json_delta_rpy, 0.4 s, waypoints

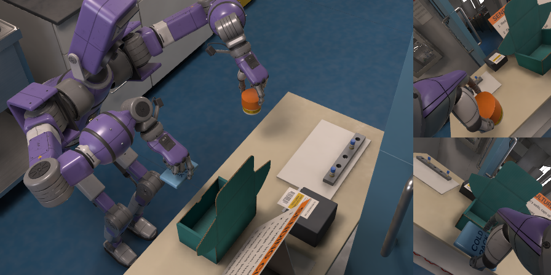R 481 -70 144, 0 0 -100, 100 0 0, 39, tips 17 11 124, 15 86 126, 6 45 63, -10 43 56. L 522 249 201, 0 0 -100, -98 18 0, 37, tips 15 -11 124, 16 -81 126, 6 -45 63, -10 -43 56. Base. Camera 1150 -732 1275, -44 52 -73, 80 59 -6

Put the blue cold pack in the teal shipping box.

{"right": {"position": {"x": 12.8, "y": -2.0, "z": -1.2}, "grip": 0.25, "thumb": {"thumb_x": 0.5, "thumb_y": 21.0, "thumb_z": -3.0}, "index": {"index_x": 1.8, "index_y": -20.1, "index_z": -1.9}, "middle": {"middle_x": 0.0, "middle_y": 0.1, "middle_z": 0.0}, "ring": {"ring_x": 0.0, "ring_y": -0.7, "ring_z": 0.0}}, "left": {"position": {"x": 0.1, "y": -1.0, "z": -0.4}, "rotation": {"roll": 0.0, "pitch": 0.1, "yaw": -0.2}, "grip": 0.22, "thumb": {"thumb_x": 2.0, "thumb_y": -34.9, "thumb_z": -8.0}, "index": {"index_x": 3.0, "index_y": 33.1, "index_z": -8.0}, "middle": {"middle_x": 0.0, "middle_y": 0.9, "middle_z": -0.1}, "ring": {"ring_x": 0.0, "ring_y": 0.9, "ring_z": -0.1}}}
